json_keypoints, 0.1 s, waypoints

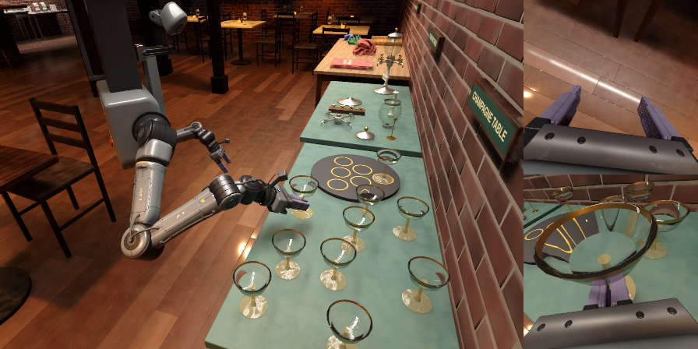R 396 -588 832, 87 -21 -45, -24 -97 1, 9. L 468 255 530, 42 -25 -87, -54 -84 -2, 94. Base. Camera -104 -1234 1450, 40 75 -53, 88 -48 -1
{"right": {"points": [292.4, -562.5, 885.9, 399.8, -574.1, 831.6, 393.0, -601.9, 831.8]}, "left": {"points": [417.3, 284.5, 635.0, 437.3, 207.0, 529.0, 498.9, 302.9, 531.8]}, "base": [0.0, 0.0, 0.000]}

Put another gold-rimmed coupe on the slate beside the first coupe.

{"right": {"points": [357.8, -529.3, 904.7, 464.9, -543.1, 851.3, 460.5, -562.6, 851.4]}, "left": {"points": [417.8, 284.3, 634.7, 437.9, 206.8, 528.7, 499.4, 302.7, 531.5]}, "base": [-0.1, -0.1, 0.000]}
